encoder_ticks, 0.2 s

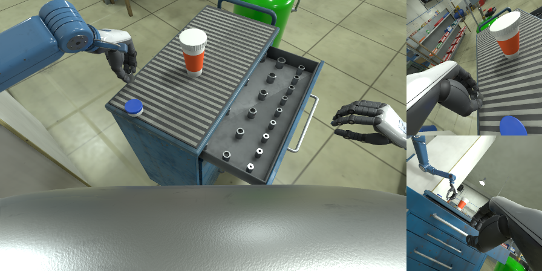R joints -7 29 31 85 120 -88 -86, 543 -477 817, 42 70 -58, 30 49 82, 28, tips 22 42 176, 30 91 178, 5 92 178, -17 92 172, -40 95 155. L joints 53 57 -58 119 46 -73 47, 702 250 923, 1 0 -100, -98 18 -1, 24, tips 22 -43 177, 30 -89 178, 5 -88 179, -17 -83 173, -39 -85 155. Torso joints 367. Camera 124 -1 1465, 51 0 -86, -1 -100 0
1964,2378,2396,3019,3417,1048,1066,28,22,42,176,30,91,178,5,92,178,-17,92,172,-40,95,155,2650,2691,1392,3404,2569,1218,2583,24,22,-43,177,30,-89,178,5,-88,179,-17,-83,173,-39,-85,155,367

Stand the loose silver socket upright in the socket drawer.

1964,2378,2395,3019,3417,1048,1066,28,22,42,176,30,91,178,5,92,178,-17,92,172,-39,95,155,2663,2690,1398,3407,2585,1202,2579,9,22,-55,174,29,-81,176,6,-83,177,-17,-82,173,-39,-85,155,367
